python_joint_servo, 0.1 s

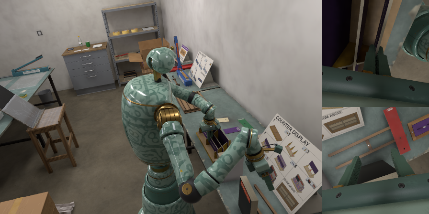R joints 1 59 29 122 105 -140 71, 381 -526 203, 30 -26 -92, -21 -96 21, 60. L joints 61 10 -79 109 105 -131 50, 334 -19 61, 0 -1 -100, -100 -1 0, 3. Torso joints 340. Base. Camera -50 -1082 933, 9 87 -48, 98 -17 -13
right.servo_j([0.021, 1.034, 0.502, 2.129, 1.825, -2.438, 1.247])
right.gripper.move(0.060)
left.servo_j([1.061, 0.169, -1.379, 1.907, 1.825, -2.283, 0.874])
left.gripper.move(0.003)
torso.move(0.340)
base.move(0.000, 0.000, 0.000)

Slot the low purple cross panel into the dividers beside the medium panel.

left.servo_j([1.043, 0.167, -1.380, 1.897, 1.800, -2.275, 0.859])
left.gripper.move(0.000)
